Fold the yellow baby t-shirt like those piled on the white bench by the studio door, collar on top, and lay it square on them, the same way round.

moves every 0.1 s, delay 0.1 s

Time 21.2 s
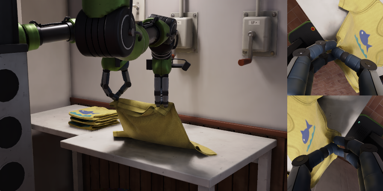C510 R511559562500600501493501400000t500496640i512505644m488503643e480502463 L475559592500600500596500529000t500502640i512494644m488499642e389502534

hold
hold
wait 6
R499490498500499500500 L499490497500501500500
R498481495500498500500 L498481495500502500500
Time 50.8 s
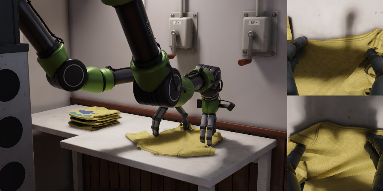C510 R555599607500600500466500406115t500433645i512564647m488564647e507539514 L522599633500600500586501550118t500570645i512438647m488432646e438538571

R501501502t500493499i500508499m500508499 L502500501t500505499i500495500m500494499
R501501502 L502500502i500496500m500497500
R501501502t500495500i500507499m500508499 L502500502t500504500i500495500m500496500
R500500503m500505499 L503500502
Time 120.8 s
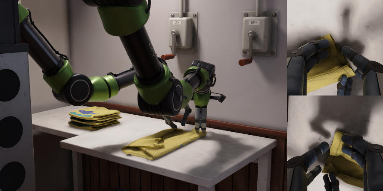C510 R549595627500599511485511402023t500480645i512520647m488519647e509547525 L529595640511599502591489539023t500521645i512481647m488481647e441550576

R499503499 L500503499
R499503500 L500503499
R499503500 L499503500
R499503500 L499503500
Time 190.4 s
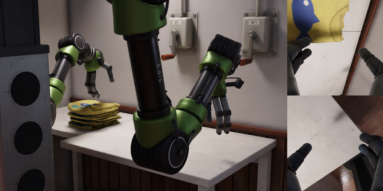C510 R551573552505600507523506403090t500446645i512553647m488553647e507567475 L456562660525590535554457573090t500554645i512447647m488447647e416565557

L484502492
L488501494
hold
hold
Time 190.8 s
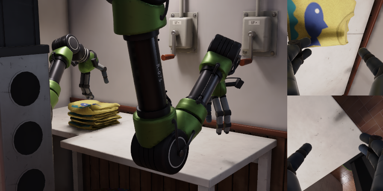C510 R551573552506600507523506403090t500446645i512553647m488553647e507567475 L451563658525590535554457573090t500554645i512447647m488447647e414566554

hold
hold
L499504498
L499509498499501500500
L499513497
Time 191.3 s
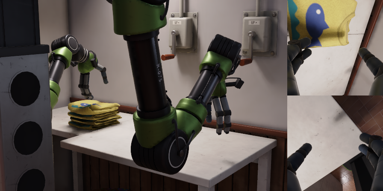C510 R551573552506600507523506403090t500446645i512553647m488553647e507567475 L451564657525590535554457573090t500554645i512447647m488447647e414566553

L499513498
L499512498
L500511498
L500510497
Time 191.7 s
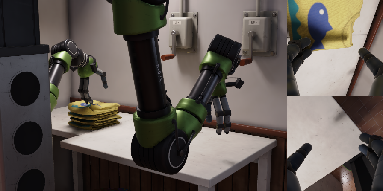C510 R551573552506600507523506403090t500446645i512553647m488553647e507567475 L451568657525591534554458573090t500554645i512447647m488447647e414567551

L501509498
L501508498
L501508498
L501508498
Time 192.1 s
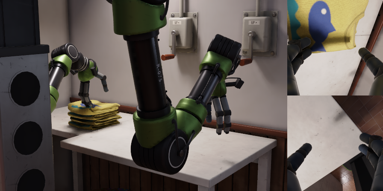C510 R551573552506600507523506403090t500446645i512553647m488553647e507567475 L451572656525591534554458573090t500554645i512447647m488447647e413567549

L501508498
L501508498
L500508497
L500506498
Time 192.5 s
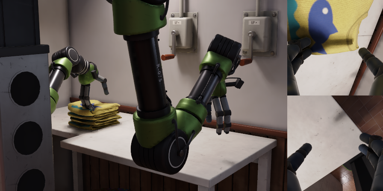C510 R551573552506600507523506403090t500446645i512553647m488553647e507567475 L452575656525591534554458573090t500554645i512447647m488447647e413567548

hold
hold
hold
hold
hold
hold
Lm500499500
Li500499500
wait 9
Li500499499
Lm500498500
hold
hold
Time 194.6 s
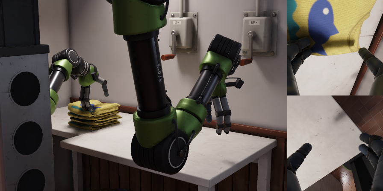C510 R551573552506600507523506403090t500446645i512553647m488553647e507567475 L452576656525591534554458573090t500554645i512447646m488447647e413567547

Lm500499500
Li500500501
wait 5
L500495499
L500491499
L500487499
L500486499m500500499
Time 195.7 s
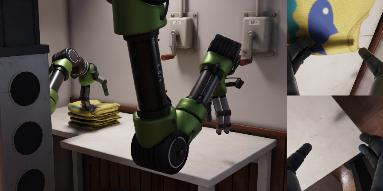C510 R551573552506600507523506403090t500446645i512553647m488553647e507567475 L452575656525591534554458573090t500554645i512447647m488447647e413567547

L499486499500500501500m500501500
L499486499
L500486499
L499485499
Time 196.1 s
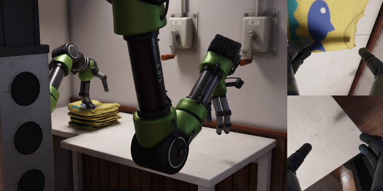C510 R551573552506600507523506403090t500446645i512553647m488553647e507567475 L451570656525591534554458573090t500554645i512447647m488447646e414567549

L495483498
L491480497501500499500
L487477497
L486476497501501499500
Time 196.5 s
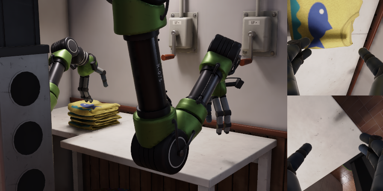C510 R551573552505600507523506403090t500446645i512553647m488553647e507567475 L450565656525591534554458573090t500554645i512447647m488447647e414566551

L485476497
L486476496
L486476496
L485476496500501500500
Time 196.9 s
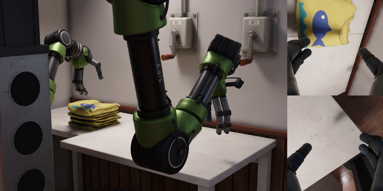C510 R551573552506600507523506403090t500446645i512553647m488553647e507567475 L446557655526590534555457572090t500554645i512447647m488447647e413566554

L484477496
L482477496
L481478496499501501500
L480478496
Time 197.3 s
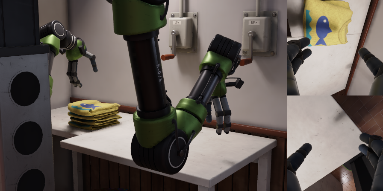C510 R551573552505600507523506403090t500446645i512553647m488553647e507567475 L441550654526590534555457571090t500554645i512447647m488447647e412565558

L480479496
L480479496499501501500
L480478496
L481480496498501501500
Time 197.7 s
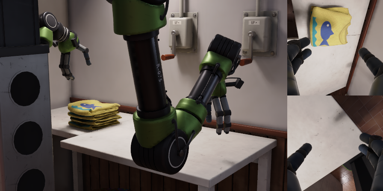C510 R551573552506600507523506403090t500446645i512553647m488553647e507567475 L434543653526591533556458571090t500554645i512447647m488447647e410563563

L487485496
hold
hold
hold
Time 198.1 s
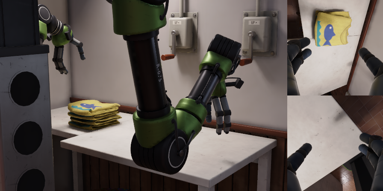C510 R551573552506600507523506403090t500446645i512553647m488553647e507567475 L429538652525591532557459571090t500554645i512447647m488447647e408561568

hold
L501508505499500502500
L503517511497501504500
L504525515495501505500
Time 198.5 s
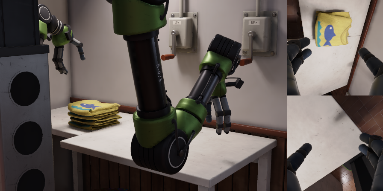C510 R551573552506600507523506403090t500446645i512553647m488553647e507567475 L429539653524592531558461572090t500554645i512447647m488447647e408561568

L505527516494502505500
L505527517494501505500
L505526517494502505500
L505526517494501506500
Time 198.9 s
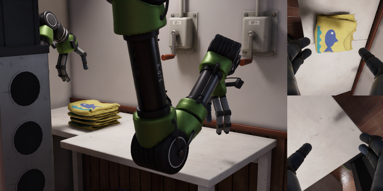C510 R551573552506600507523506403090t500446645i512553647m488553647e507567475 L431548658519595524561469573090t500554645i512447647m488447647e409560570

L504526516494502506500
L505526514494501506500
L505525512494502506500
L505525510494501506500
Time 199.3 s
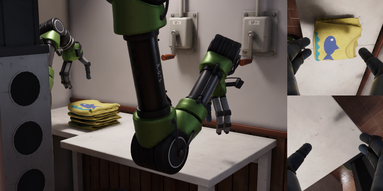C510 R551573552506600507523506403090t500446645i512553647m488553647e507567475 L432557664513598516564479574090t500554645i512447647m488447647e411559573

L506525510494501506500
L506525510494501506500
L506524510493502506500
L505524510493502506500
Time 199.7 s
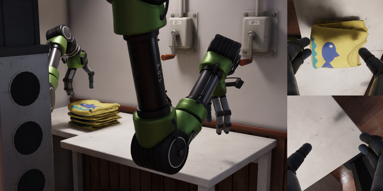C510 R551573552506600507523506403090t500446645i512553647m488553647e507567475 L434566668507599508566489574090t500554645i512447647m488447647e413557575

L505523509494502506500
L503516506496501504500
hold
L501502500
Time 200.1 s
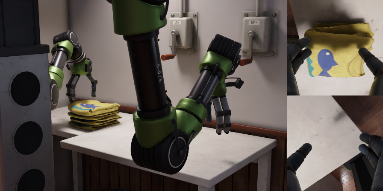C510 R551573552506600507523506403090t500446645i512553647m488553647e507567475 L435574670501600501568499573090t500554645i512447647m488447647e415555579

hold
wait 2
L500500499
L499502499
L499505499
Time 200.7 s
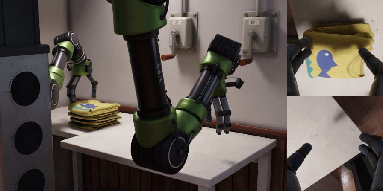C510 R551573552506600507523506403090t500446645i512553647m488553647e507567475 L435574671501600501568499573090t500554645i512447647m488447647e415555579

L499506499
L499506500
L499506500
L499507500
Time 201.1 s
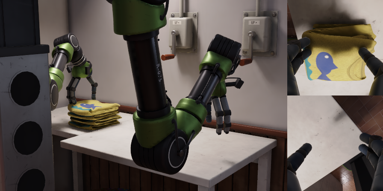C510 R551573552506600507523506403090t500446645i512553647m488553647e507567475 L435576671501600501568499573090t500554645i512447647m488447647e415555579

L499507499
L499507499
L499506499
L499506500
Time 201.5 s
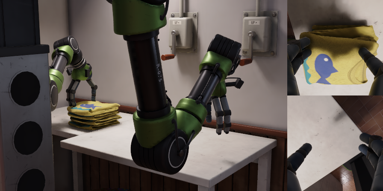C510 R551573552506600507523506403090t500446645i512553647m488553647e507567475 L435579671501600501568499573090t500554645i512447647m488447647e414556578

L499506500
L499505500
L499503499
hold
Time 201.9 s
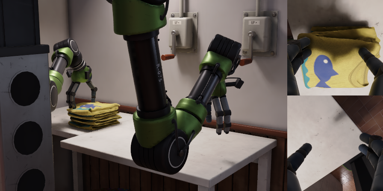C510 R551573552506600507523506403090t500446645i512553647m488553647e507567475 L434581671501600501568499573090t500554645i512447647m488447647e414556577

hold
L500500499i500501500
Lm500499500
L500499499
L500495499
L500490499
L500486499500499500500
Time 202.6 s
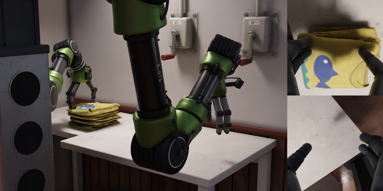C510 R551573552506600507523506403090t500446645i512553647m488553647e507567475 L434581671501600501568499573090t500554645i512447647m488447647e414556577

L500484499
L500484499
L500484499
L500484499
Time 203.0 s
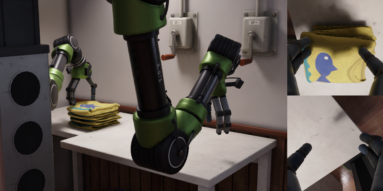C510 R551573552506600507523506403090t500446645i512553647m488553647e507567475 L434576671501600501567499574090t500554645i512447647m488447647e414555579

L500483498
L498481494502500498500
L497478490505499496500
L495476487507499494500
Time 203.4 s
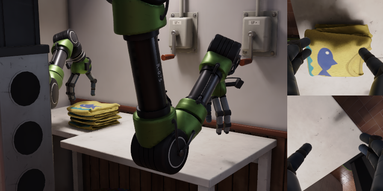C510 R551573552506600507523506403090t500446645i512553647m488553647e507567475 L434571671501600501567498574090t500554645i512447647m488447647e415554580

L495475486507499493500
L495475486507499493500
L495476486507498493500
L495476486507498493500
